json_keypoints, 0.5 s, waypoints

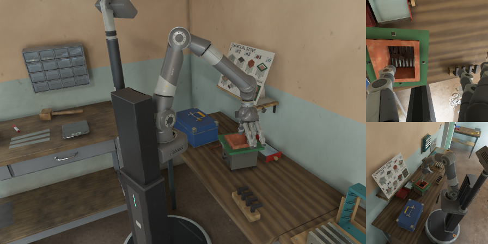R 380 -297 221, -5 -10 -99, -52 -85 11, 152, tips 0 -91 176, 30 124 157, 0 90 178, -30 122 159. Base. Camera -662 -985 931, 59 67 -45, 73 -68 -5
{"arm": {"points": [386.6, -285.2, 339.8, 425.0, -223.9, 211.0, 335.1, -369.7, 230.2], "thumb": [0.0, -91.4, 176.2], "index": [30.3, 123.8, 157.4], "middle": [0.0, 89.5, 178.5], "ring": [-30.3, 122.3, 158.8]}, "base": [0.0, 0.0, 0.000]}

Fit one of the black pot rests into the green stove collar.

{"arm": {"points": [329.5, -347.8, 335.9, 376.3, -312.7, 210.0, 266.0, -397.3, 222.8], "thumb": [0.0, -73.6, 175.3], "index": [30.3, 124.3, 156.8], "middle": [0.0, 67.5, 177.6], "ring": [-30.3, 124.4, 156.7]}}
